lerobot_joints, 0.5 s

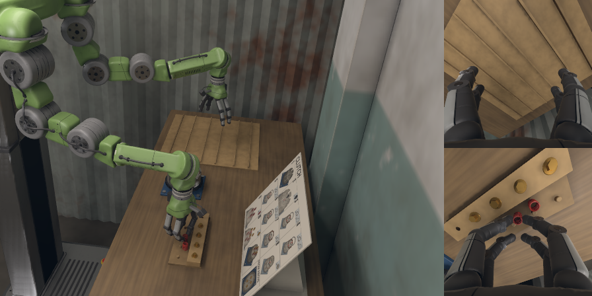R joints 13 5 64 25 142 115 -111, 561 -308 26, 0 0 -100, -50 -86 0, 12, tips 19 -14 147, 18 14 147, -18 13 146, -18 -12 146. L joints 16 19 61 25 48 -132 -12, 593 341 122, 0 0 -100, -71 71 0, 126, tips 18 76 146, 18 -76 146, -18 -71 147, -18 72 147. Torso joints 759. Base. Camera 716 -1354 975, -4 86 -51, 99 9 8
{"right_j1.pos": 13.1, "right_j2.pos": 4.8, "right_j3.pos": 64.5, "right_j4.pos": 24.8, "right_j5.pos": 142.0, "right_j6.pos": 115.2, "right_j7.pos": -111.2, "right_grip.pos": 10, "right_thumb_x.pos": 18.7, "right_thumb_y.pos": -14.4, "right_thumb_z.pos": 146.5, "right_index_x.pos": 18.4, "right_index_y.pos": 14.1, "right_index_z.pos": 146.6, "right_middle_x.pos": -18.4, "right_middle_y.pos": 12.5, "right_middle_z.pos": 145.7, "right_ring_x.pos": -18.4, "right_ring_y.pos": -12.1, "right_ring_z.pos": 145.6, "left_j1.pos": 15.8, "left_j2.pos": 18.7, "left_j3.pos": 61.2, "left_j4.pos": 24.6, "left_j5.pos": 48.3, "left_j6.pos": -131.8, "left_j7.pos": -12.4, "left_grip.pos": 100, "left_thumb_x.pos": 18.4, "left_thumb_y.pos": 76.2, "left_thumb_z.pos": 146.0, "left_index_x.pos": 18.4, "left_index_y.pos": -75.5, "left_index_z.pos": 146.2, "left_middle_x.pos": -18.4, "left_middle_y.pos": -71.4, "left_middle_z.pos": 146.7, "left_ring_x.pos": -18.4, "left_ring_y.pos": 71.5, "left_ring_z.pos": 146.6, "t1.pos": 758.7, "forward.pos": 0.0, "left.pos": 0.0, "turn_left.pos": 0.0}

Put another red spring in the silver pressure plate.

{"right_j1.pos": 12.6, "right_j2.pos": 3.4, "right_j3.pos": 68.8, "right_j4.pos": 24.6, "right_j5.pos": 139.7, "right_j6.pos": 119.4, "right_j7.pos": -114.0, "right_grip.pos": 0, "right_thumb_x.pos": 18.7, "right_thumb_y.pos": -7.7, "right_thumb_z.pos": 144.1, "right_index_x.pos": 18.4, "right_index_y.pos": 2.9, "right_index_z.pos": 142.4, "right_middle_x.pos": -18.4, "right_middle_y.pos": 5.2, "right_middle_z.pos": 142.6, "right_ring_x.pos": -18.4, "right_ring_y.pos": -4.8, "right_ring_z.pos": 142.6, "left_j1.pos": 15.8, "left_j2.pos": 18.5, "left_j3.pos": 59.8, "left_j4.pos": 26.0, "left_j5.pos": 48.1, "left_j6.pos": -131.4, "left_j7.pos": -12.7, "left_grip.pos": 100, "left_thumb_x.pos": 18.4, "left_thumb_y.pos": 75.7, "left_thumb_z.pos": 146.0, "left_index_x.pos": 18.4, "left_index_y.pos": -76.3, "left_index_z.pos": 145.7, "left_middle_x.pos": -18.4, "left_middle_y.pos": -71.1, "left_middle_z.pos": 146.8, "left_ring_x.pos": -18.4, "left_ring_y.pos": 71.9, "left_ring_z.pos": 146.7, "t1.pos": 764.9, "forward.pos": 0.0, "left.pos": 0.0, "turn_left.pos": 0.0}
